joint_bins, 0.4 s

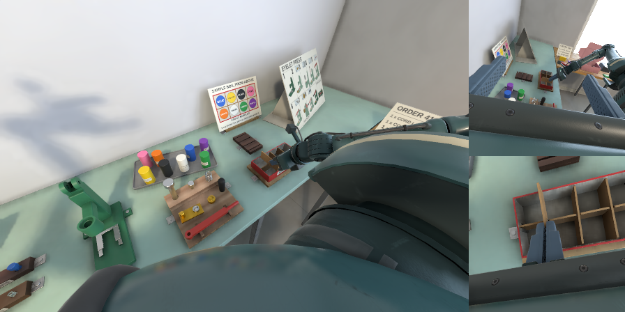R joints 69 107 -103 132 36 -32 -126, 344 -419 70, 62 0 -79, 1 -100 0, 2. L joints 69 36 -23 81 -51 82 -38, 499 150 481, -2 -100 -7, -100 2 7, 110. Torso joints 443. Base. Head -36 45. Camera 94 -48 517, 57 -42 -70, -59 -81 0

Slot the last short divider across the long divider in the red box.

128 130 127 129 121 131 132 0 128 129 128 129 128 128 128 255 128 128 128 128 128 128
